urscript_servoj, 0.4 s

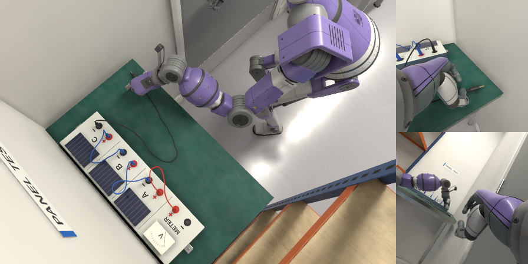R joints -5 61 2 139 6 11 39, 381 -126 52, 55 61 -57, 38 42 82, 11, tips 18 29 106, 18 66 108, 6 44 74, -10 40 66. L joints 68 20 -15 103 15 -85 64, 650 179 32, 29 -42 -86, -81 -58 0, 10, tips 17 -29 106, 18 -65 108, 7 -43 74, -10 -40 66. Torso joints 300. Base. Camera 408 705 1123, 1 -29 -96, -100 -2 -1
servoj([-0.0795, 1.0697, 0.0409, 2.4200, 0.0984, 0.2005, 0.6874]) # right
rq_move(226) # right
set_thumb([0.018, 0.029, 0.106]) # right
set_index([0.018, 0.066, 0.108]) # right
set_middle([0.006, 0.044, 0.074]) # right
set_ring([-0.010, 0.040, 0.066]) # right
servoj([1.1806, 0.3534, -0.2652, 1.7974, 0.2557, -1.4780, 1.1235]) # left
rq_move(228) # left
set_thumb([0.017, -0.029, 0.106]) # left
set_index([0.018, -0.065, 0.108]) # left
set_middle([0.007, -0.043, 0.074]) # left
set_ring([-0.010, -0.040, 0.066]) # left
set_torso([0.300])
set_base([0.000, 0.000, 0.0000])

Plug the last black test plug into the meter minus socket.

rq_move(225) # right
set_index([0.017, 0.066, 0.108]) # right
servoj([1.1903, 0.3198, -0.2936, 1.7547, 0.2152, -1.4466, 1.1386]) # left
rq_move(227) # left
